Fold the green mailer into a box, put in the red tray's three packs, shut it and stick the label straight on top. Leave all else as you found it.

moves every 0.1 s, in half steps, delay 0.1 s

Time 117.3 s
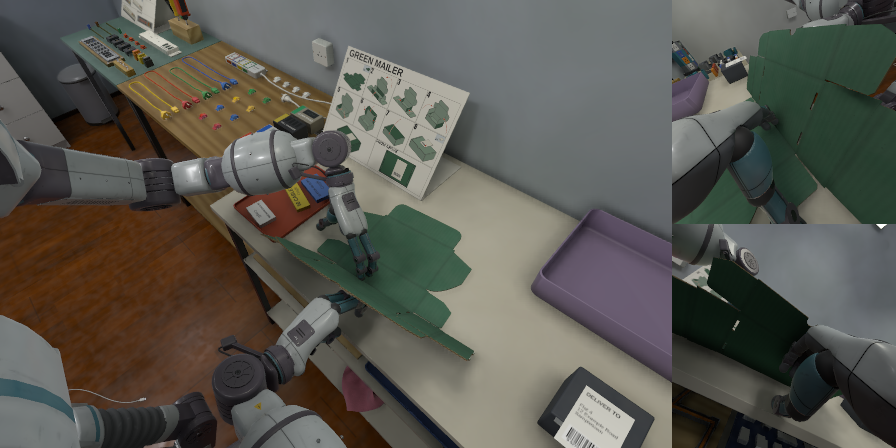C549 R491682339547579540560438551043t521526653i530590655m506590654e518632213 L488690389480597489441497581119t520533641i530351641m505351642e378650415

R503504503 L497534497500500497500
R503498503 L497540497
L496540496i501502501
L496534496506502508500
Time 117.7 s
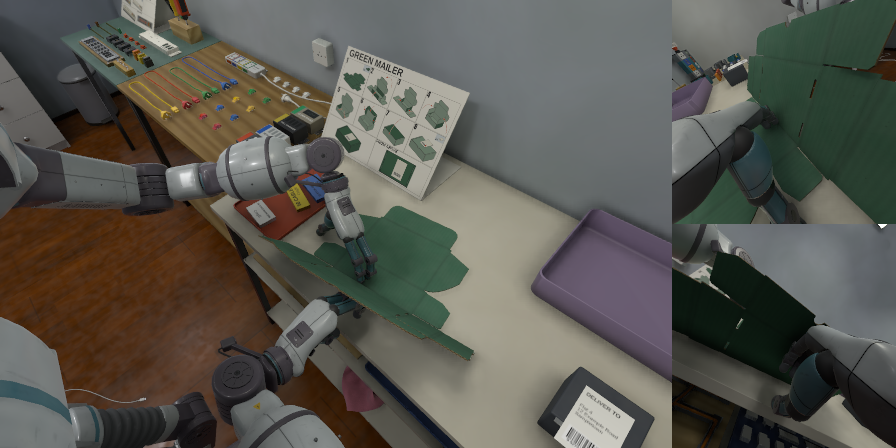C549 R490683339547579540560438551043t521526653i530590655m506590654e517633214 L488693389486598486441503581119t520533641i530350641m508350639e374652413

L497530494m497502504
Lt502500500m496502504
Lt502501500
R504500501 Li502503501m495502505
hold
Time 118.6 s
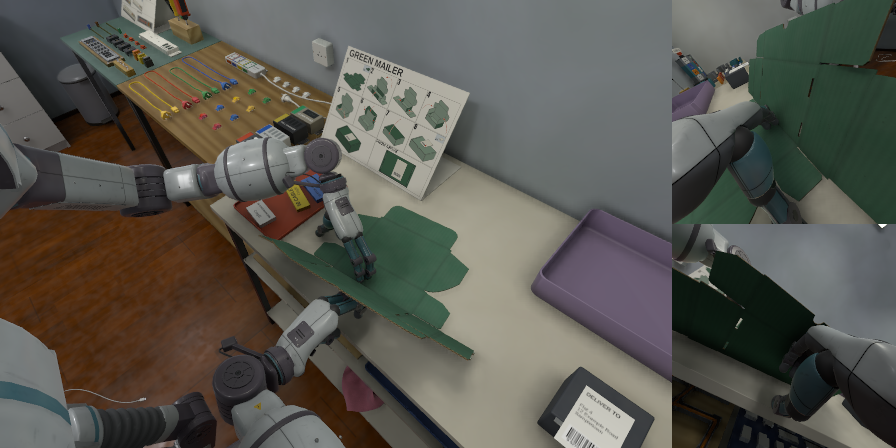C549 R491683339547579540560438551043t521526653i530590655m506590654e517633213 L488693389488598485441505581119t522535640i530352641m507350641e372652413

Lm494502504
R501498496503496500500t500501501i500498500m500499501 Li502500500m494503504
R497482468511482497500t500504501i500494500m500495501 L501526499m493503504
R493464434520468494500t500508500m500495500 L504522501t499499500
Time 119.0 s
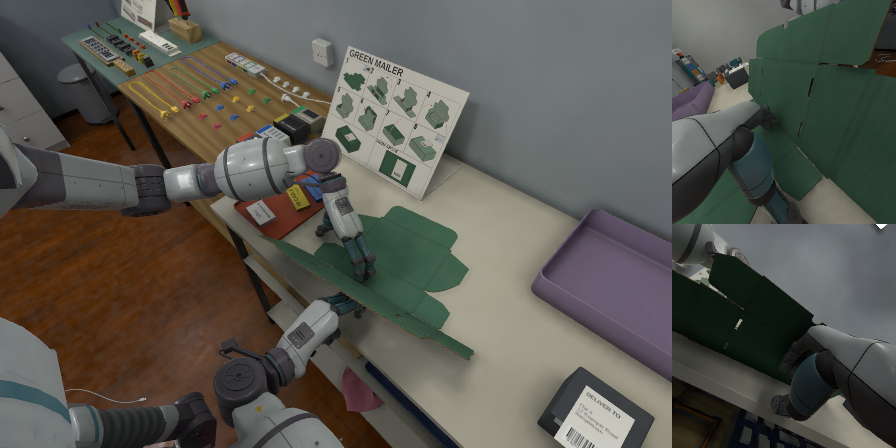C549 R490682338546577543558437552042t521526653i530589655m506590655e518632212 L488693389488598485442505581119t522534640i530352641m507350641e372652413

R494454421525460493500t500505500i500494500m500494500e505394374 L507518504
R498448428525460493500t500505500i500495500m500494500e498388384 L509514505t498499500i499499500
R508436447521466498500t500500499i500499500m500499500e492392400 Lm492504503
R515424463517472499500t500508498i500494498m500497498e488396416 L504516504t498503499
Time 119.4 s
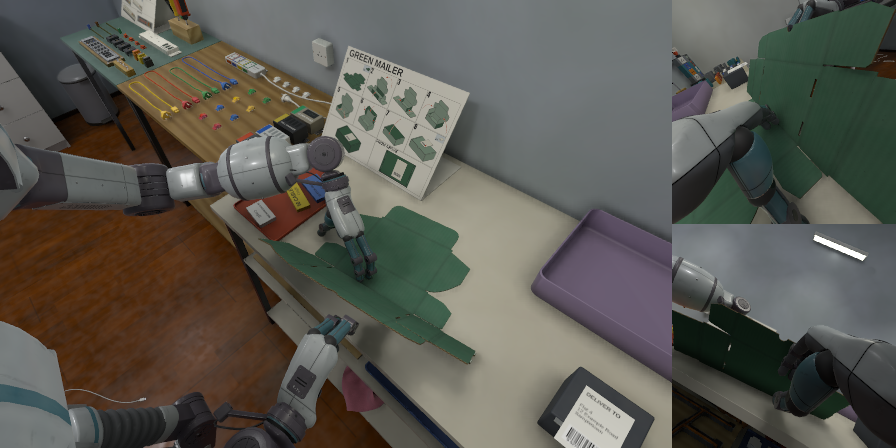C549 R489671323535566566540425553028t522533653i530581655m506582655e518613188 L488693390487598486443504582119t522530642i531352641m506348642e374652413

R520416475516474501500t500501500i500499500m500498500e484402428 Lt499503499m493506503
R526418489516478501500t500501500i500498500m500498500e485418443 Lm493507503
R536430520513492504500t501507498i500495499m500497499e501460484 Lm494508503
R539446547507504507500t500499500i500501500m500499500 Lt501500500
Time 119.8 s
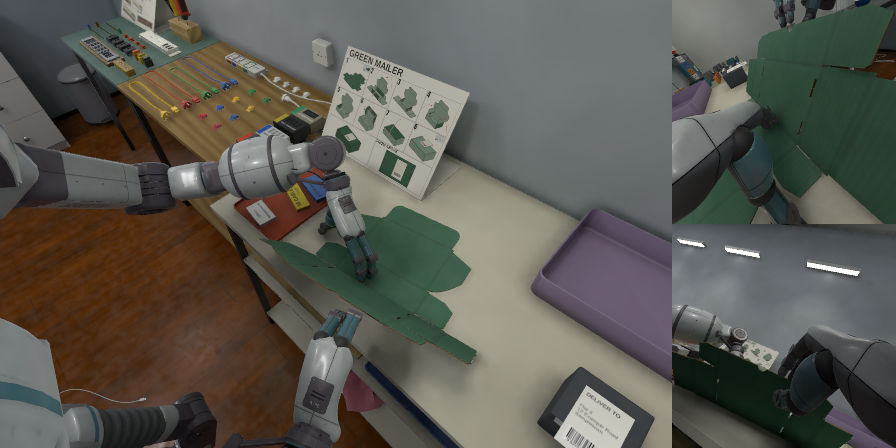C549 R493652320523558578531419550024t521536653i530579654m506580655e515592173 L489693390486598486443503582119t521533641i530351641m505348642e375651414

R524470539503506506500t500502500i500499500m500499500 Lm495509503
R511490515501504501500t500505499i500497499m500498499 Lm495509503
Rt500498501i500502500m500501500 Lm494510503
R501502499 L500516503
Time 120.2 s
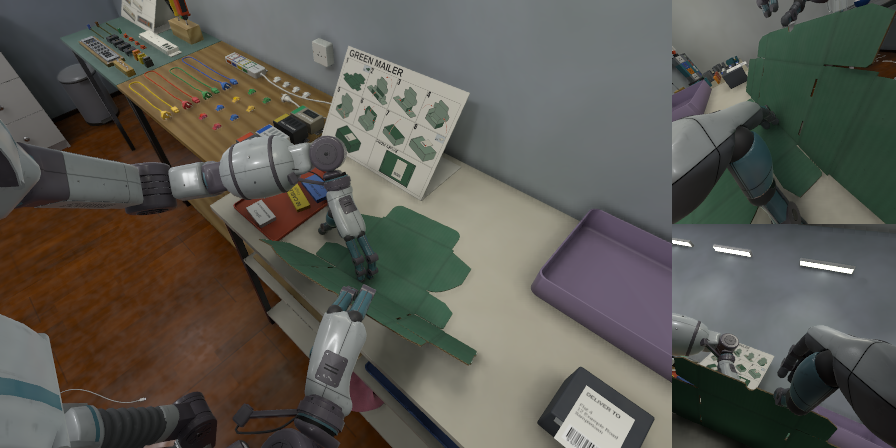C549 R497646326524557579535419547016t522541652i530576653m506578653e518592175 L489693390486598486443504582119t521533641i530351641m506348641e375652414

Lm494511504
Ri500502501
R502504504 Lm494511504
R499504504
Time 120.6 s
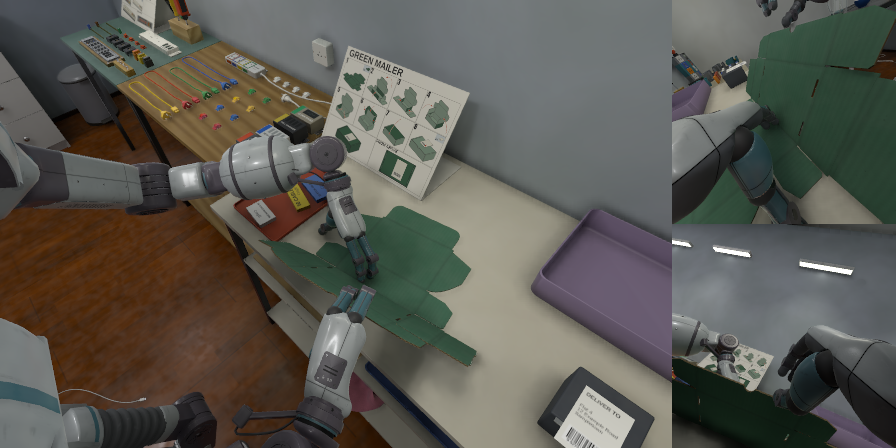C549 R497646326524556579535419547024t522536653i530580654m506580654e518592175 L489693390486598486443503582119t521533641i530351641m506348641e375652414

R500504503 Lm495512505
hold
Lm495513505
hold
R504512501 Lm495514505
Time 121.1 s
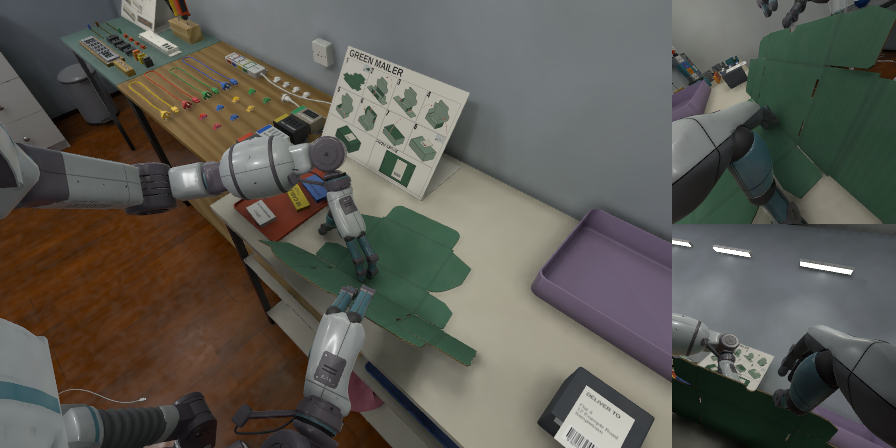C549 R497647326524556579535419547024t522536653i530581655m506580654e518593176 L489693390486598486443503582119t521533641i530351641m506349641e375652414

R510532501
R516544506t500503500i500496500m500497500
R521546519t500505500i500494500m500496500 Lm495515506
R518536522m500496500
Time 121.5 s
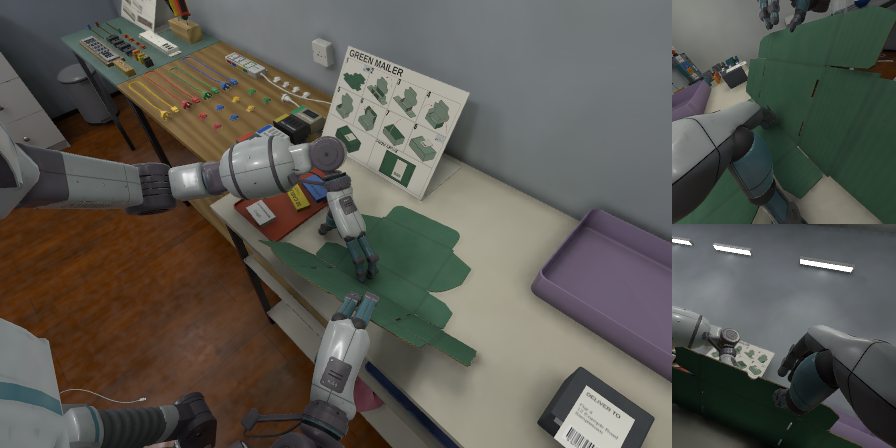C549 R499653327524556579535419547021t522537653i530579655m506579654e518595177 L489693390486598486443503582119t521533641i530351641m506349641e375652414

R510518512t500504500i500494500m500495500
Rt500504500i500494500m500496500 Lm495515506
Ri500494500m500495500 Lm495516506
Rt499504500i500494499m500495500
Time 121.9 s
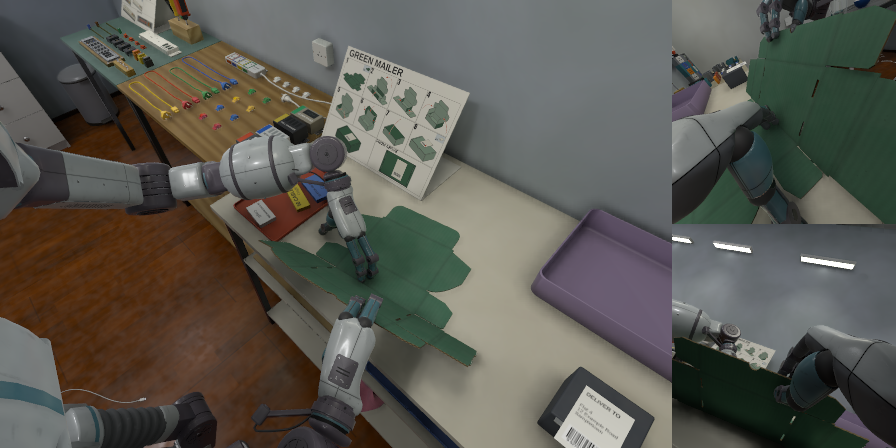C549 R500657329524556579535419547009t522542653i530571655m506573654e519598180 L489693390486598486443504582119t521533641i530351641m506349641e375652414

Rt499504500i500494499m500495500
Rt500504500i500495500m500495500 Lm495516505
Rt500499500i500501500m500495500
Rt501505498i500497498m500499499 Lm495517505
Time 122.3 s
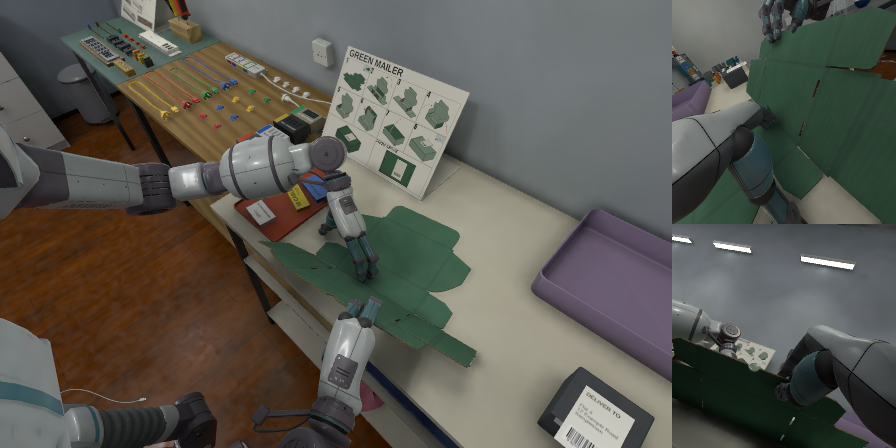C549 R500657329524556579535419547001t521545654i530567655m506567654e519598180 L489693390486598486443504582119t521533641i530351641m506350641e375652413

Rt502518494i499488495m500497498
Rt503530488i499481492m501493496
Rt504533485i499478490m501491495
Rt504532486i500477489m501491495
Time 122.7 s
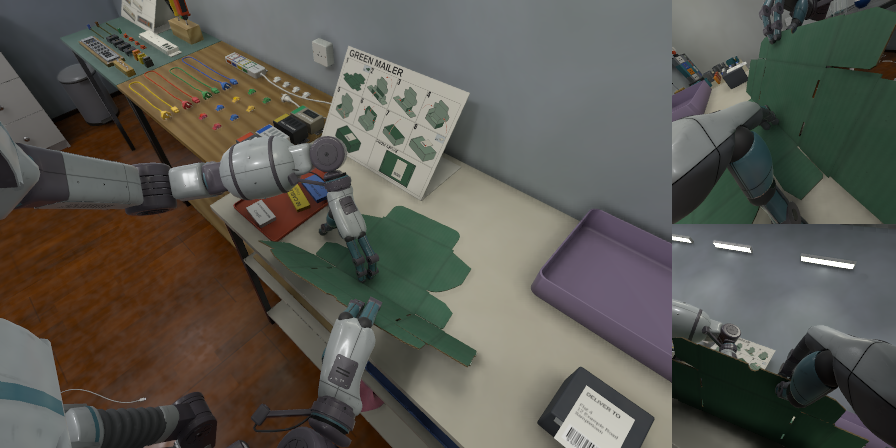C549 R501657329524556579535419547000t522548652i529566654m506566653e519598180 L489693390486598486443504582119t521533641i530351641m506351641e375652413

R501498501m500491495
Ri499477489 Lm495515506
hold
R501500499 Lm496513506
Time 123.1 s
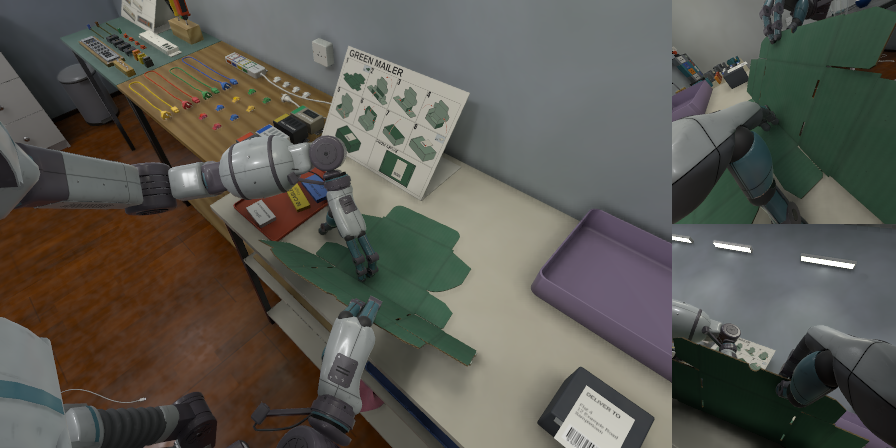C549 R500657329524556579535419547000t521549652i528566654m506566653e519598180 L489693390486598486443504582119t522533641i530351641m505353642e375652414

Lm496512505
Lm497510505
L497516503
L499490504m497509504
R501500499 L500460500508494512500m497508504
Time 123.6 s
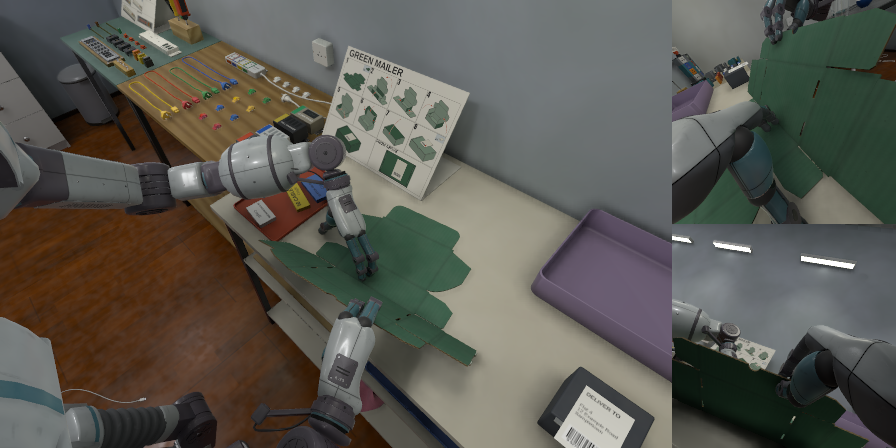C549 R500657329524556579535419547000t521549652i529566654m505566653e519598180 L489692390486598486442504582119t522533641i530351641m504354644e375652414

R491512492499504499500 L486452471501470517500m499504502
R480528484496508499500e500516508 L469460436492444520500m503492497
R475536483493512499500 L471480443494458516500m504490496
R478532488493514499500 L486488474499488504500m503491496
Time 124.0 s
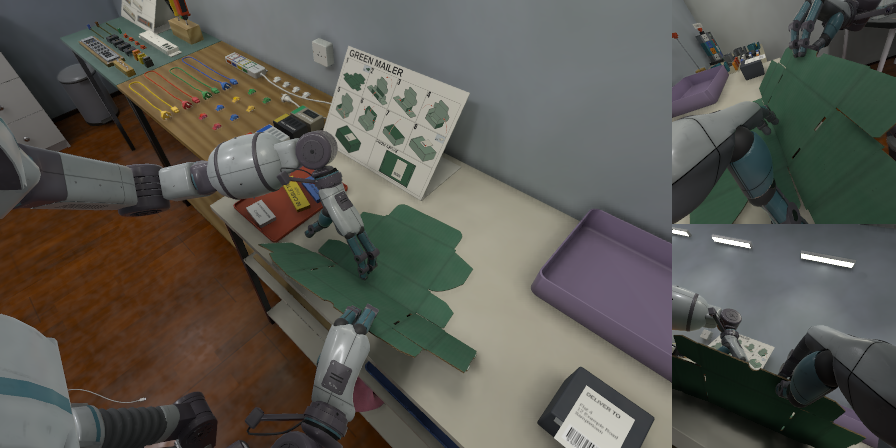C549 R498661327527558577537420547000t521549652i529566654m505566653e519600181 L485684382479596479423497564119t522533641i530351641m503358645e370652413

R483536495493514499500 L500496494501504499500
R486538498493514499500 L501500499504508498500m501498499
R485536502492516500500 L503500500504510498500
R485534505492516500500 L501500499503510497500
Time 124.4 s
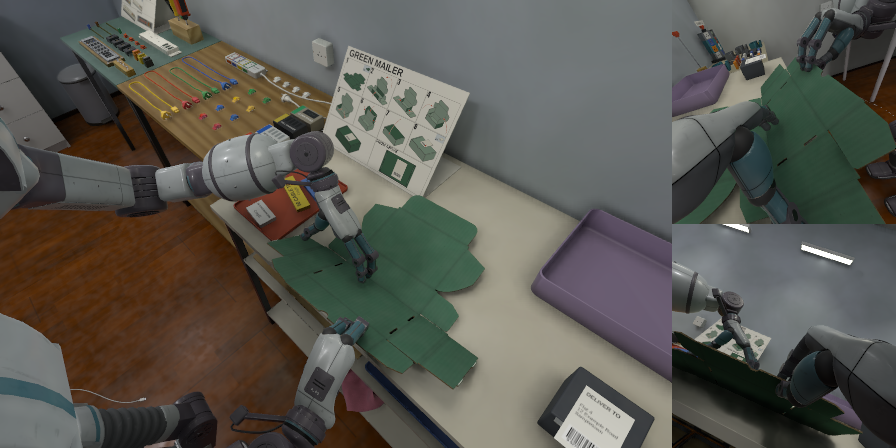C549 R495668325535561571541422547000t521548653i529565654m505566653e518607184 L484682380479596482425496566119t522533641i530351641m506351642e368653413

R485534508493516499500e500546538 L504504504503510497500
R488532510493516499500 L509508511503510497500
R492532514492516500500 L512510514503510497500
R492530517492518500500 L512512514503512497500
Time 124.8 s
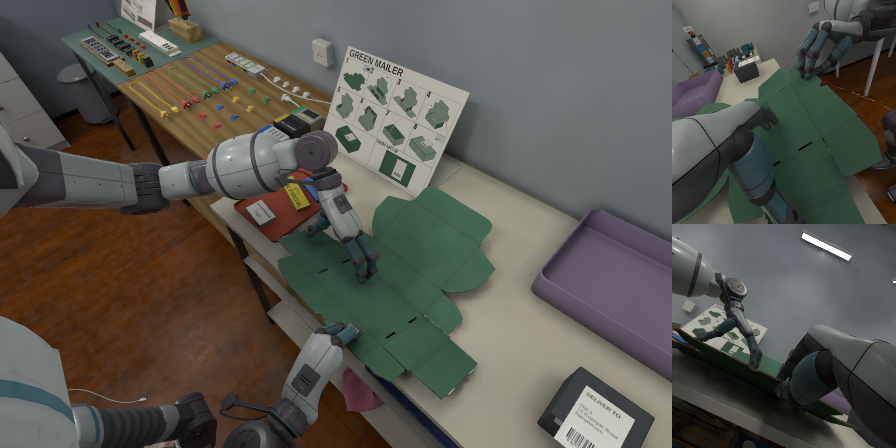C549 R492675327543564563546424545000t521547653i529564654m505565653e518617192 L485683382480597486430496571119t522533641i530351641m506351642e371652414

R492526517493518499500t503533485i500480491 L512510514503510497500
R492526517492516500500 L512510514503510497500
R495526517492514500500 L510514512501510499500
R498522520492514500500e492540544 L510518512501508499500
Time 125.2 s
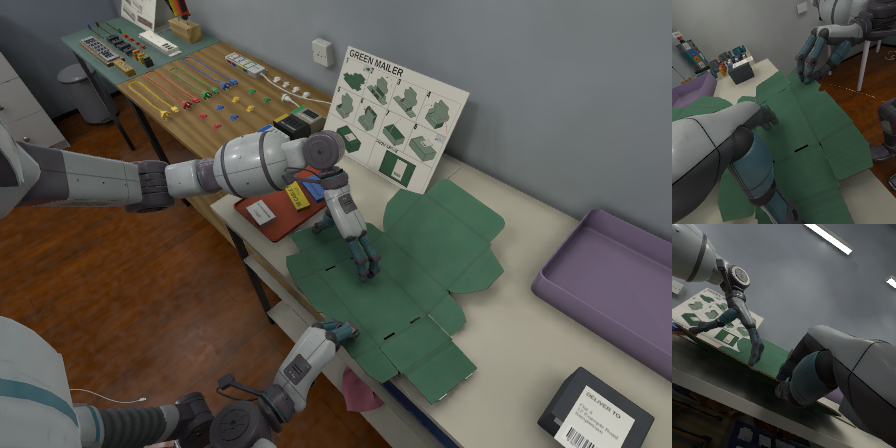C549 R491681330551567555551426543000t521547653i529564654m505565653e515628200 L488685385482598489436496577119t522533641i530351641m506351642e374651415

R501520520492514500500e493536546 L510518512500508500500
R501516520492514500500 L509518511500508500500
R501512517490514499500 L509516511500506500500
R502510515492512500500 L506518508500504500500
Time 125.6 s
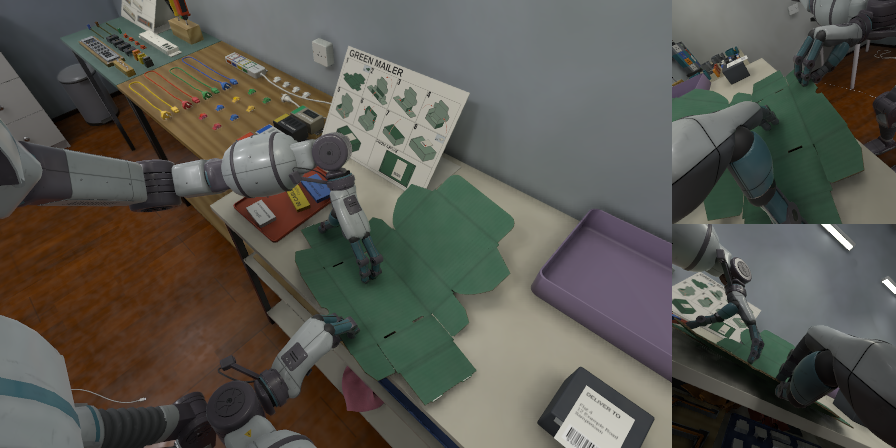C549 R491685334556568547555427540000t521546653i529564654m506565653e513636209 L490689387481598490441497580119t522533641i530351641m506351642e378650415

R503504511494506500500 L503522506
L500530500500502500500
Rm501494497 L499538499m499501501
L497542497502500504500
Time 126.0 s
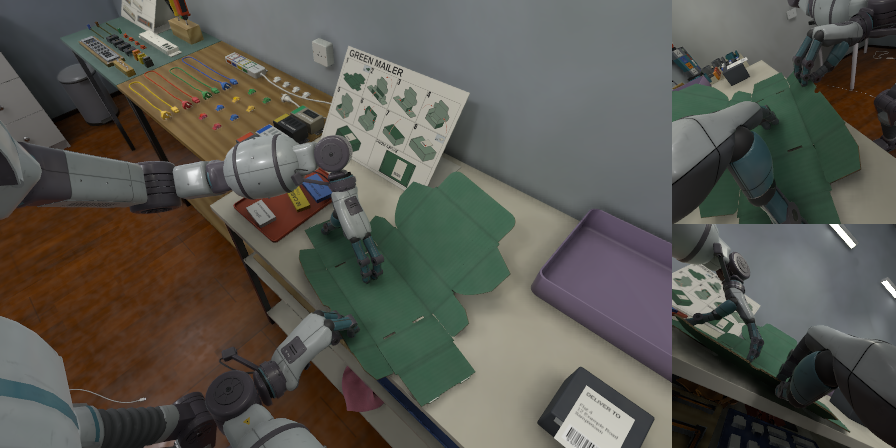C549 R491686335558569543556428540000t521546653i529564654m506563652e512639213 L491692389484598488442501581119t522533641i530351641m508350640e378651414

L496536496
L497532497m496502503
L497532497m495502504
Lt499499500m494502504
Rt503528488i500484493m500496498 Lt499498501i500501500m496498500
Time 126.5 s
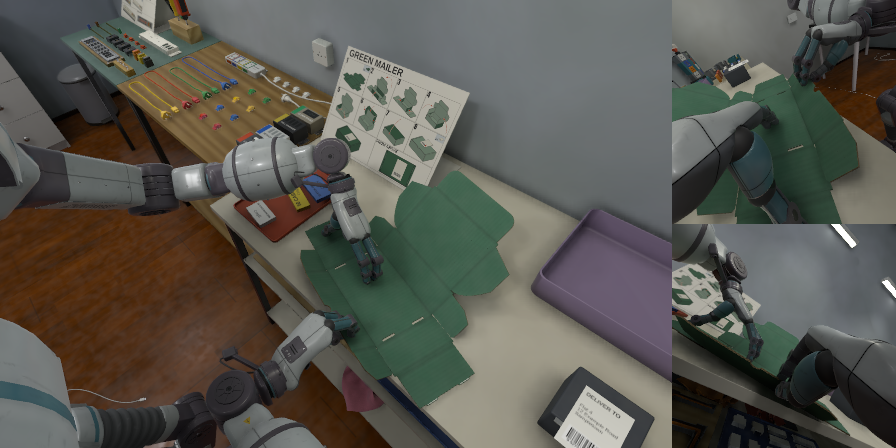C549 R491686335558569542556428540000t521546653i529564654m506564652e512639213 L492693389486598487442503581119t522534640i530351641m509350639e377652413

R501494501499502501500t501511496i500494497m500498499 Lt499495502i500503501m497499500
R503492503497502503500t500499500i499500500m500501500 Lt499494503i500504502m497501501
R505492507496500504500i499501500
R507490507496500504500t500501500i500502500m500502500 Lt499493503i500503501m497503503
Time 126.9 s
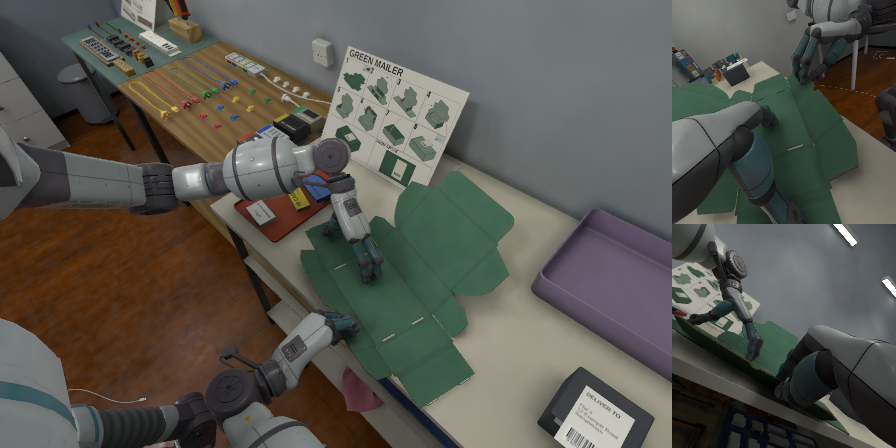C549 R491686336558570541557429540000t521544654i529564654m506564652e512640213 L491693389485598488442501582119t522532641i530354642m509348637e378652413

R510490507496502507500t500502499i500502500 Lt499493504
R512492508495502509500t501502498i500503500m500503500 Lt499492504i500502501
R512492511495502509500t501501498i500508501m500507501
R513492512496502507500t501499498i500512501m500511502 Lt499490505i500501501m497503504
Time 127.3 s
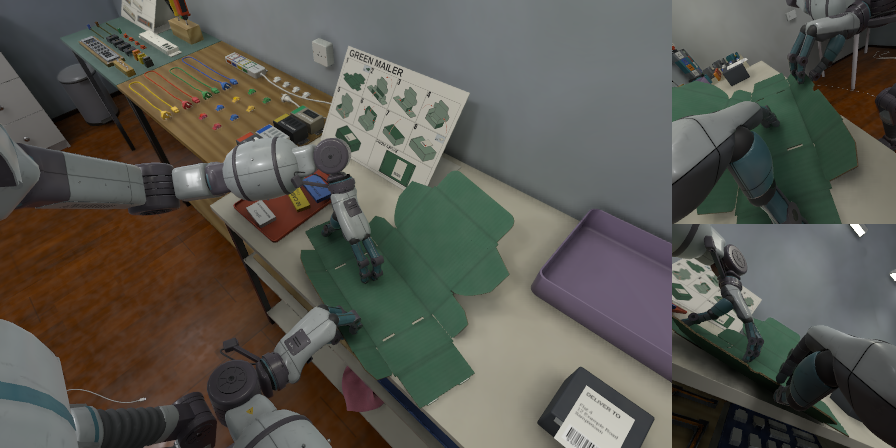C549 R492685336555574538561433542008t520538654i529566654m506566652e513639213 L491694389485598488442501581119t522533641i530357643m509349637e378652413

R515492511495502506500t502497498i501514501m500514502e512490511 Li500502501
R515490511495502506500t502495498i501513500m500514501
R526482516492502512500t502493498i501512500m500513500
R536474523489500517500t502495498i500509500m500510500
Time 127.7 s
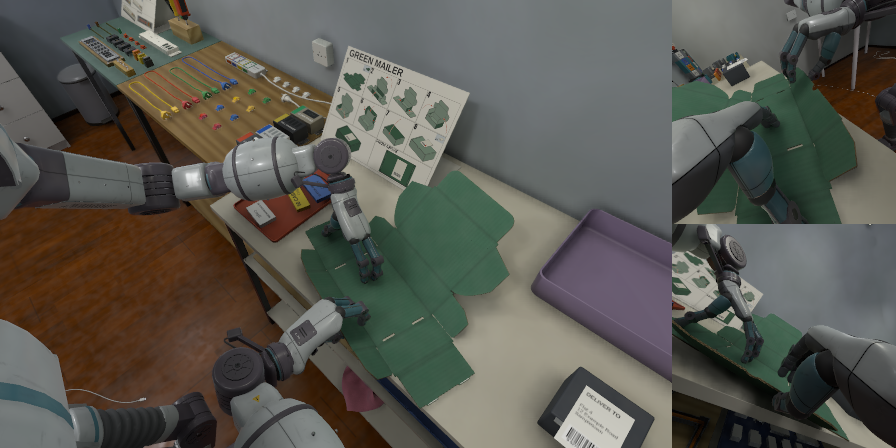C549 R495683338552578535565438544033t520527653i530581655m506581654e515637215 L491693389485598488442501581119t522532641i530358644m509348637e378651413

R544474527485500522500e534464510
R551482528483500525500t502505499e537458515 Lt499491504i499500500
R554492530481500526500t502509500e535460516
R555502532483500528500t502511500e532462516 Lt499492504
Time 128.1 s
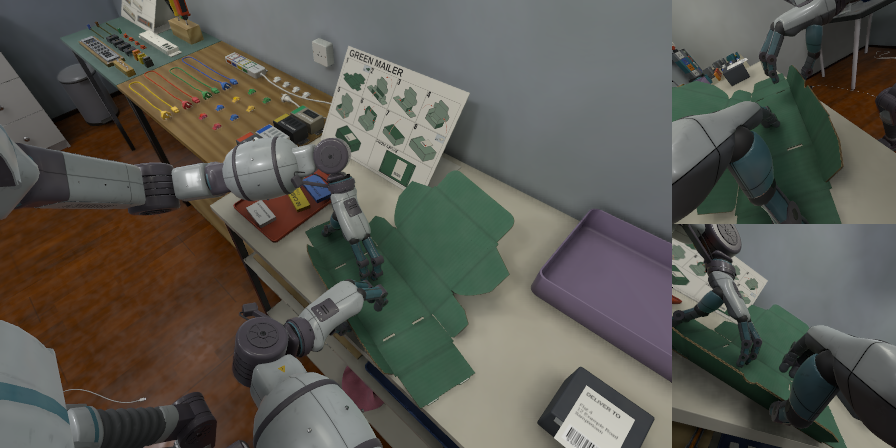C549 R502679342539588526573453549053t521516652i530590655m506590654e521630217 L491693389485598488442501581119t522532641i530358644m509348637e378651413

R555514532483500528500t502512500 Lt499493504
R554522528483500528500t502512500 Li500499499m497503503
R535518518489500517500t502511500 Lt500493503
R517510508t503511501
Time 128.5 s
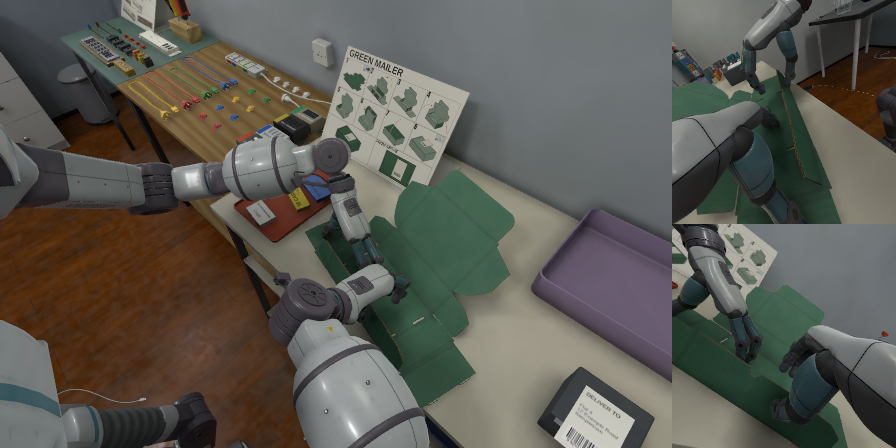C549 R511681348520597513581476554048t521521652i530590655m506591654e527623221 L491693389486598488442502581119t522532641i529357644m509348637e378651413

R488496492505500491500
R467486477513500480500t502508500e485516481 L497530494t499492504i500501501
R457492464515500478500e480518471
R460502452513500482500e476518461
